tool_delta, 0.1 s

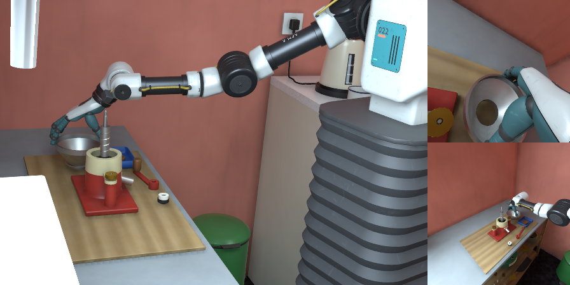R -319 627 1681, 0 100 0, -100 0 1, 96, tips 15 -24 117, 22 117 118, 4 118 119, -12 116 116, -28 108 99. Base. Camera 714, 3 33 94, 100 -8 0

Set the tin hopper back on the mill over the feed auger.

R502499488t497515505i499486505m501489503r501494502l500500500 B500500500
